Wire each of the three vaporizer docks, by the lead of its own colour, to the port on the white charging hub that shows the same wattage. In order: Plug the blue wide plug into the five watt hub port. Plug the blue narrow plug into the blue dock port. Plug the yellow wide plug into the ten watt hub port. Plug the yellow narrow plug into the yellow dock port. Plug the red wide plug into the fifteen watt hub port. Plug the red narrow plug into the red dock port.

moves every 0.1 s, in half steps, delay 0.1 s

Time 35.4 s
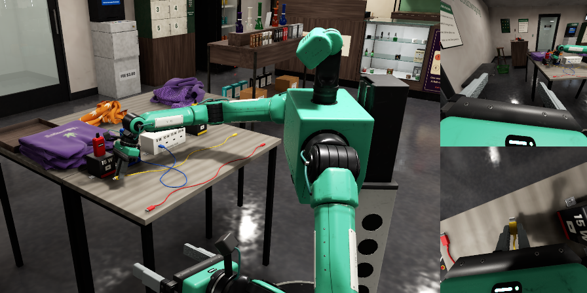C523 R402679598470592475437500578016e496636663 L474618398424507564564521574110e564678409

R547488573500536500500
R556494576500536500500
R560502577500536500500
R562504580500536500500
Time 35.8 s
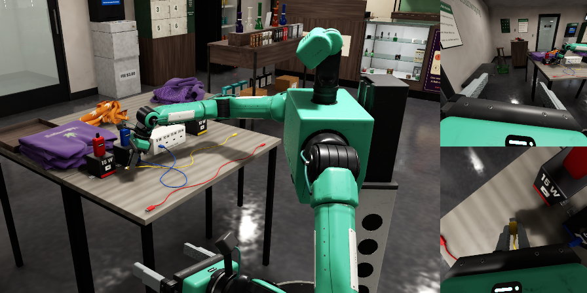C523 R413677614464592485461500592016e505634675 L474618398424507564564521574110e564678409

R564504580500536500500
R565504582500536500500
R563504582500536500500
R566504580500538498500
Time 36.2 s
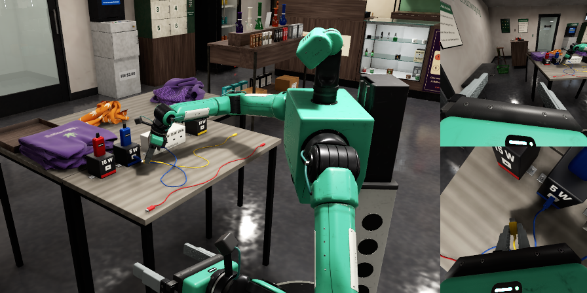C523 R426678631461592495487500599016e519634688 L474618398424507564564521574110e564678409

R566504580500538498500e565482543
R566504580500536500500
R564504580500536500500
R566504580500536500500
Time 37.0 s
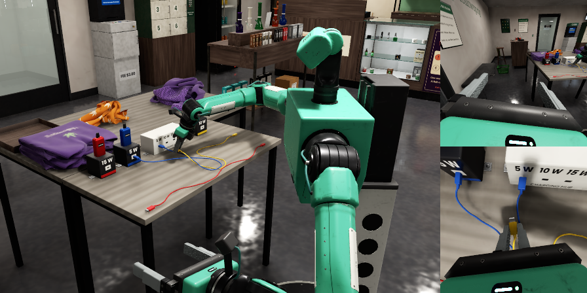C523 R454680665464592516540500591016e550626705 L474618398424507564564521574110e564678409

R522506565500532500500
R494508552500526500500
R477508536500516500500
R472504527502508500500
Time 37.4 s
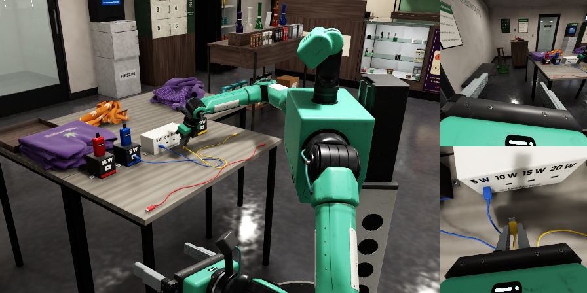C523 R456682678468592523559500581016e556624707 L474618398424507564564521574110e564678409

R478498520
R483496515
R490498508500500500500
hold
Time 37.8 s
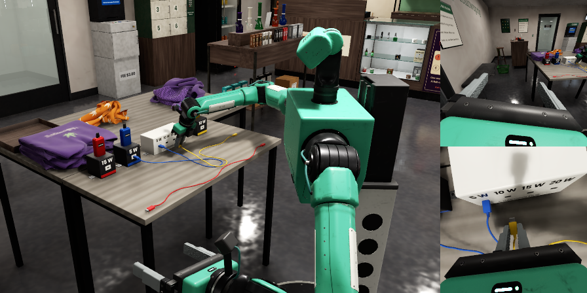C523 R452682682469592524561500579016e553626706 L474618398424507564564521574110e564678409

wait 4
R502498498
hold
hold
hold
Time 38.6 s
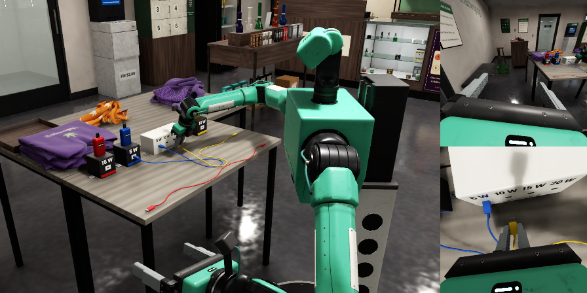C523 R452682681469592524561500579016e553626706 L474618398424507564564521574110e564678409

R485500511
R471500521
R467500524
R471500523
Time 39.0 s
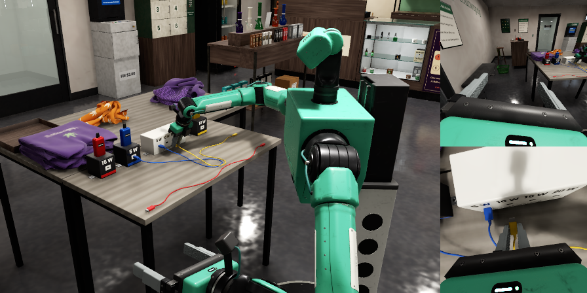C523 R447682684469592524561500579016e551627705 L474618398424507564564521574110e564678409

R478498520e481500494
R485498513e486494497
R488496510e487502495
R490498510e489504496
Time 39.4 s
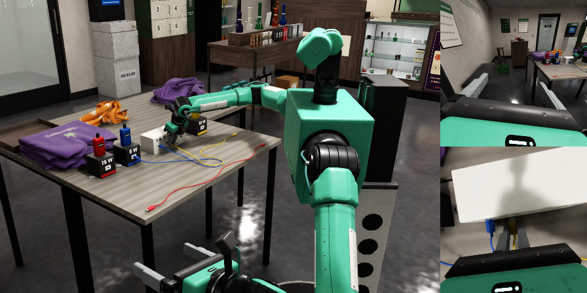C523 R443683688469592524561500579016e547627704 L474618398424507564564521574110e564678409

R490500508
R488498510
R485498513
R485498513
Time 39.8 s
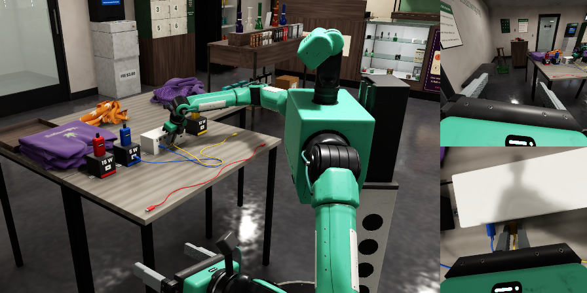C523 R441682689470593524561499579016e546627704 L474618398424507564564521574110e564678409

R488498510
hold
hold
hold
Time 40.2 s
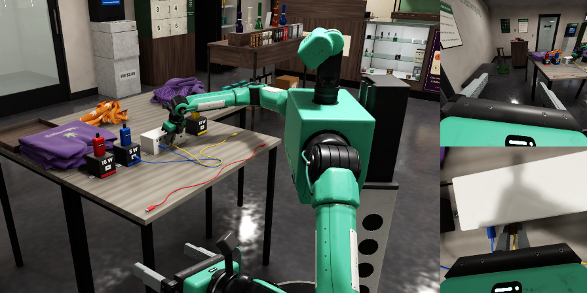C523 R440682690471593523561499579016e545627703 L474618398424507564564521574110e564678409

hold
R497498504
R502498498
R505498497
hold
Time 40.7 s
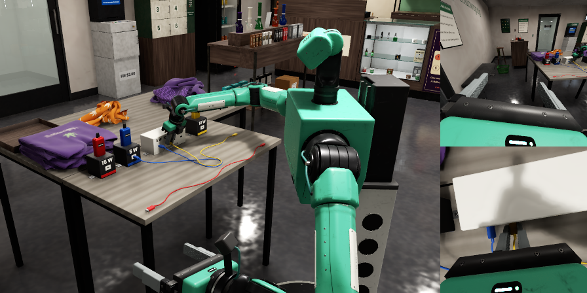C523 R440682690470592524561499579016e545627704 L474618398424507564564521574110e564678409

hold
hold
R502498498500500500522
hold
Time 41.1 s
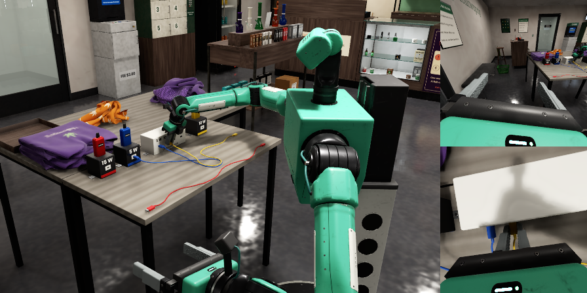C523 R440682690469592524561500579016e546627704 L474618398424507564564521574110e564678409

hold
hold
R504494499
R511476494500504500500
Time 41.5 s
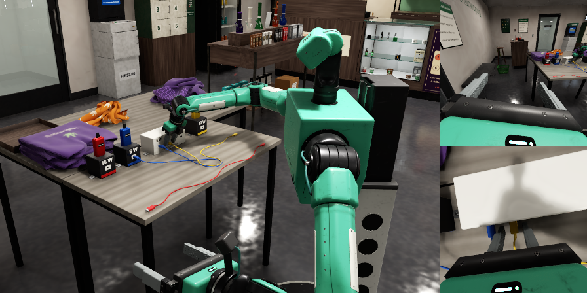C523 R441682690469592524561499579038e546627704 L474618398424507564564521574110e564678409

R521454488500510500500
R533438486500520500500
R540436492500530500500
R552446506500536500500
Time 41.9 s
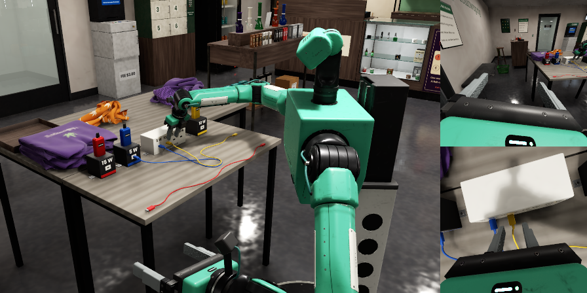C523 R446672687472592527569500572038e548625705 L474618398424507564564521574110e564678409

R565460523500538500500
R573472535500538500500
R577480542500538500500
R579484544500538500500
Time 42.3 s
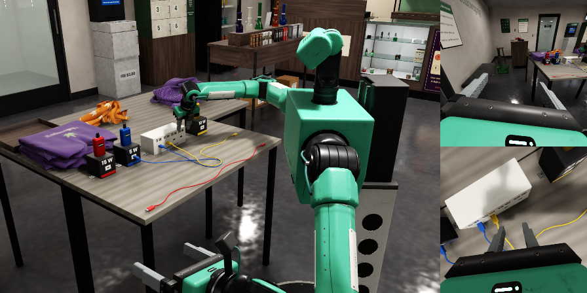C523 R459665692480592534586500550038e555621707 L474618398424507564564521574110e564678409

R580486549500538500500
R580492551500538498500
R576498550500538498500
R573504551500538500500
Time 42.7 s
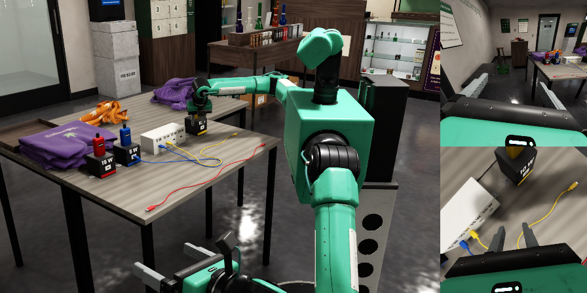C523 R476663702491592538597500524038e568617709 L474618398424507564564521574110e564678409

R573508553500538500500
R571514553500538498500
R569518554500538498500
R567522554500536500500
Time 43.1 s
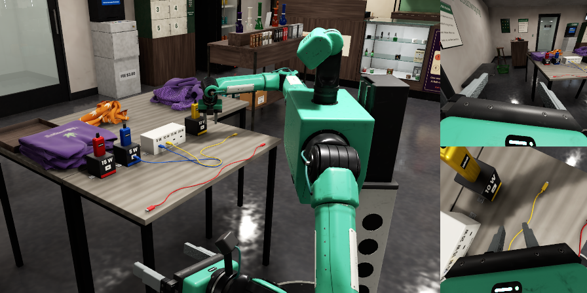C523 R491665714502592540600500496038e580612710 L474618398424507564564521574110e564678409

R564524556502536500500
R564526556502538500500
R562528557500538500500
R560530557500538500500
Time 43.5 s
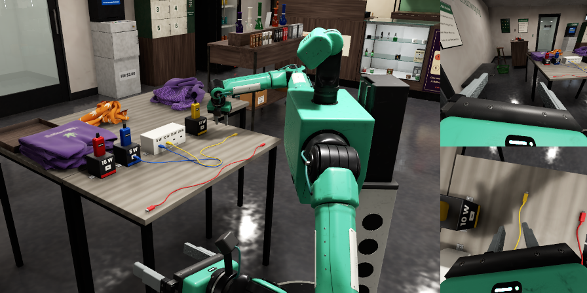C523 R505671726513592538595500468038e589608709 L474618398424507564564521574110e564678409

R559532553500536500500e519498498
R552530547500532500500
R543524541500526500500
R533518531502520500500
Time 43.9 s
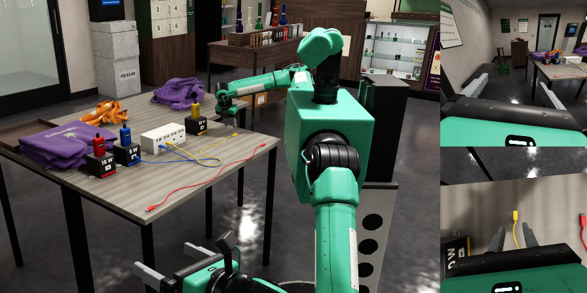C523 R516678736522592533584500445038e593606709 L474618398424507564564521574110e564678409

R522512521502512500500
R513506509500506500500
R505500503
hold
